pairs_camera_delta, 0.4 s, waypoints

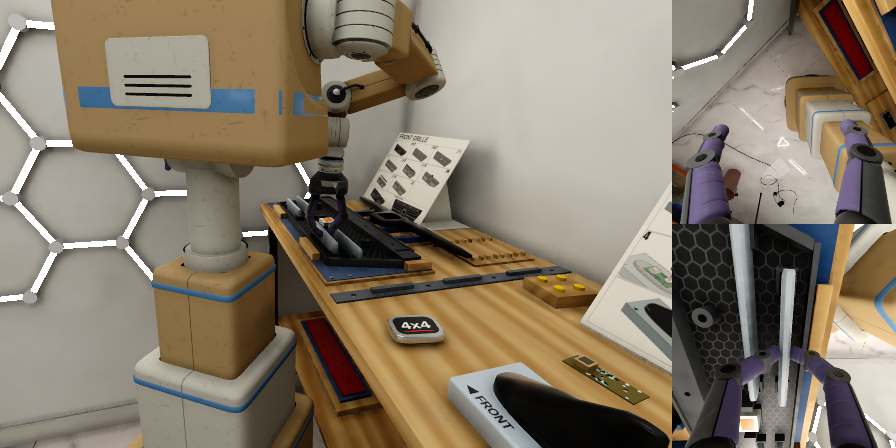R -26 18 938, -8 95 31, -94 2 -33, 6, tips 0 -11 145, 0 12 146. L -400 -155 1066, -3 96 27, 95 12 -30, 126, tips 0 75 146, 0 -74 147. Base. Camera 328, 3 -96 -27

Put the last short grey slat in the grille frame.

R: position x=-1 y=+8 z=+3 rotation rx=-2.4 ry=+0.1 rz=-0.6 grip=-6 thumb thumb_x=+0 thumb_y=+20 thumb_z=-10 index index_x=+0 index_y=-29 index_z=-16 | L: position x=+0 y=+0 z=+0 | base forward=+0 left=+0 turn_left=+0.0
